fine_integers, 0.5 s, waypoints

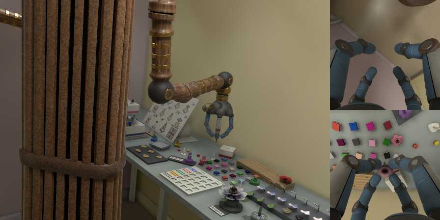R 470 -508 167, 0 -1 -100, 100 1 0, 30, tips 0 -24 179, 23 0 179, 0 26 178, -26 0 179. L 372 414 323, 0 0 -100, -71 -71 0, 60, tips 0 40 179, 40 0 179, 0 -40 179, -39 0 179. Base. Camera -1239 -504 709, 95 16 -25, 19 -98 10
46951,-50839,16727,22093,22222,-146,3001,0,-2386,17879,2340,-26,17931,7,2574,17833,-2589,14,17881,37242,41444,32265,28988,-12044,-5,6025,0,4018,17900,3973,4,17879,-1,-3967,17851,-3932,2,17900,0,0,0

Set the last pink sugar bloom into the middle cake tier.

54097,-32125,19977,23261,21075,-42,1524,0,-2046,17718,1707,-38,17637,10,2104,17638,-2010,-63,17653,37260,41437,32261,28989,-12046,10,6056,0,4012,17901,3942,4,17891,-1,-4024,17877,-4016,2,17889,5,5,2
